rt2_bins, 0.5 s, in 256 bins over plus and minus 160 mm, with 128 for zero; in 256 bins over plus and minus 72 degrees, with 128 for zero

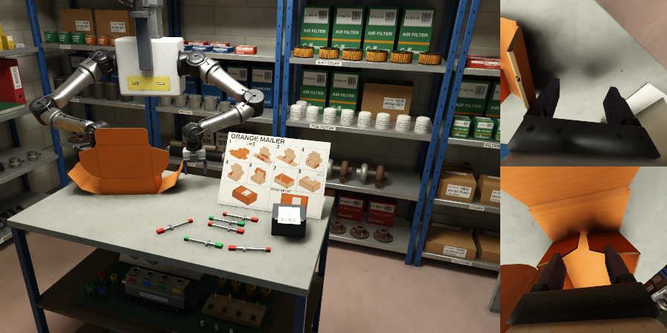R 469 -123 90, 0 0 -100, -99 -11 0, 64. L 425 271 75, -1 4 -100, -9 100 4, 73. Base. Camera 1986 533 759, -92 -1 -39, -2 100 2

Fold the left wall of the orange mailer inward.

0 128 128 128 128 128 128 79 132 85 157 128 128 128 58 128 128 128
